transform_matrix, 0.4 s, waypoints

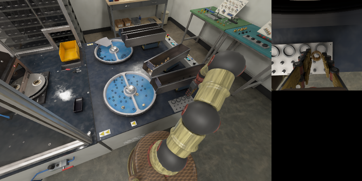R 402 -506 55, -1 1 -100, 0 -100 -1, 29. Base. Camera 45 159 899, 55 -19 -81, -33 -94 0
matrix: 1.000 0.002 -0.007 0.402 0.002 -1.000 0.011 -0.506 -0.007 -0.011 -1.000 0.055; gripper: 0.029
base: 0.000 0.000 0.000

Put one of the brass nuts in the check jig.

matrix: 1.000 0.002 -0.005 0.403 0.002 -1.000 0.001 -0.518 -0.005 -0.001 -1.000 0.039; gripper: 0.021
